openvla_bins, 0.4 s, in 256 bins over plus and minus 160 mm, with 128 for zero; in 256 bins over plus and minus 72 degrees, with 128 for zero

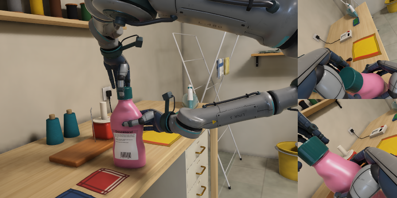R -66 71 811, -97 20 13, 10 -18 98, 60, tips 15 11 123, 21 85 123, 4 85 123, -13 84 119, -28 81 107. L -80 -24 795, 6 98 16, -8 17 -98, 64, tips 15 -8 122, 21 -87 123, 4 -87 123, -12 -87 120, -28 -88 105. Camera 369, -6 -98 -18

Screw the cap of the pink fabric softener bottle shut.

128 128 128 128 128 128 122 127 128 128 128 128 128 128 128 128 128 128 128 128 128 128 129 128 128 123 60 116 175 128 128 128 128 128 128 128 128 128 128 128 128 128 128 128
